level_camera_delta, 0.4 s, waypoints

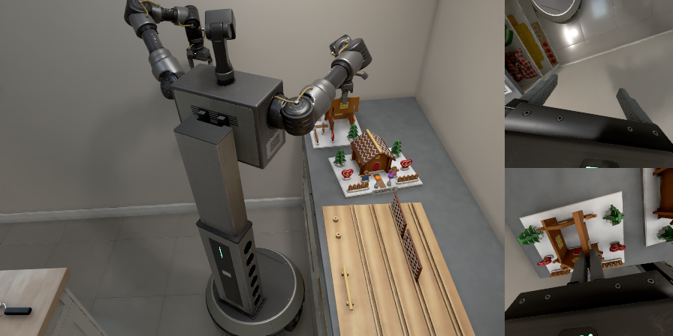R 347 994 1527, 1 100 0, 3 0 -100, 6. L -338 856 1688, 0 100 0, -86 0 52, 110. Base. Camera 1189, -7 67 74, 100 10 0

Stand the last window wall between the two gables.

R501544499500501500497 L500500500 B500500500
